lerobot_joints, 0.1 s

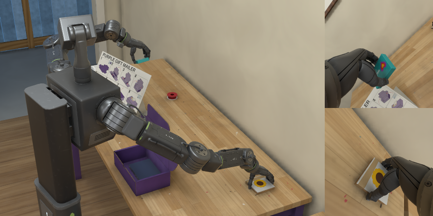R joints 48 39 -60 48 41 -37 31, 634 -409 790, -2 -9 -100, 98 -22 0, 81, tips 12 -7 103, 17 91 102, 3 91 104, -11 92 100, -23 84 88. L joints 89 73 -66 124 77 -70 34, 487 238 1192, 16 -6 -99, -93 34 -17, 49, tips 12 -9 105, 17 -71 105, 4 -70 106, -10 -66 102, -23 -67 91. Torso joints 779. Base. Camera -714 -1438 2118, 54 68 -50, 78 -62 0
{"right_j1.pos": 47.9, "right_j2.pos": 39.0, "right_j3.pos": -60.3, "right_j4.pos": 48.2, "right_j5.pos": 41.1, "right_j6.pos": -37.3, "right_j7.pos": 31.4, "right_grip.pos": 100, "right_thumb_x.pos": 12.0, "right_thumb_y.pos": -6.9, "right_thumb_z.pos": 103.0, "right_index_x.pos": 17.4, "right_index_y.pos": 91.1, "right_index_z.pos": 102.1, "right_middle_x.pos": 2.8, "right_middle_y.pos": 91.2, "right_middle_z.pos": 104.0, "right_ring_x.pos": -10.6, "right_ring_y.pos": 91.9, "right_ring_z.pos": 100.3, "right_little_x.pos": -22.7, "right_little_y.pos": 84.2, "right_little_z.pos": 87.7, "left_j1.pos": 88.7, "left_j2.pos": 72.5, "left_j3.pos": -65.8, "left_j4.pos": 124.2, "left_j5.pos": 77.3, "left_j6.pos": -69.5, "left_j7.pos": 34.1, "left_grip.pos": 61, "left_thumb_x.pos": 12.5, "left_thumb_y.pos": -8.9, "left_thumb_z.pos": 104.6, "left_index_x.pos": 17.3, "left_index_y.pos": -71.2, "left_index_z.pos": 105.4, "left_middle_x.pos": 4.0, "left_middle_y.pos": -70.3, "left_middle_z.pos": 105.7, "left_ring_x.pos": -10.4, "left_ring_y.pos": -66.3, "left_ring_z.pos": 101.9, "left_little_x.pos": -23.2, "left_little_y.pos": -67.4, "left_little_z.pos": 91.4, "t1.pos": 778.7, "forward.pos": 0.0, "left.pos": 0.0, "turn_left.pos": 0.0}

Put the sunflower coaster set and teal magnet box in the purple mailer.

{"right_j1.pos": 48.8, "right_j2.pos": 41.9, "right_j3.pos": -62.1, "right_j4.pos": 53.2, "right_j5.pos": 41.4, "right_j6.pos": -39.7, "right_j7.pos": 34.0, "right_grip.pos": 87, "right_thumb_x.pos": 12.8, "right_thumb_y.pos": 14.0, "right_thumb_z.pos": 105.0, "right_index_x.pos": 17.1, "right_index_y.pos": 77.6, "right_index_z.pos": 105.0, "right_middle_x.pos": 3.4, "right_middle_y.pos": 80.5, "right_middle_z.pos": 105.6, "right_ring_x.pos": -10.6, "right_ring_y.pos": 89.9, "right_ring_z.pos": 101.3, "right_little_x.pos": -23.7, "right_little_y.pos": 85.3, "right_little_z.pos": 86.6, "left_j1.pos": 88.8, "left_j2.pos": 72.7, "left_j3.pos": -65.6, "left_j4.pos": 124.5, "left_j5.pos": 77.5, "left_j6.pos": -69.6, "left_j7.pos": 34.2, "left_grip.pos": 43, "left_thumb_x.pos": 13.2, "left_thumb_y.pos": -38.3, "left_thumb_z.pos": 97.5, "left_index_x.pos": 17.2, "left_index_y.pos": -60.6, "left_index_z.pos": 104.6, "left_middle_x.pos": 4.4, "left_middle_y.pos": -54.7, "left_middle_z.pos": 101.0, "left_ring_x.pos": -10.0, "left_ring_y.pos": -63.0, "left_ring_z.pos": 101.8, "left_little_x.pos": -23.2, "left_little_y.pos": -67.2, "left_little_z.pos": 91.4, "t1.pos": 778.5, "forward.pos": 0.1, "left.pos": 0.0, "turn_left.pos": 0.0}
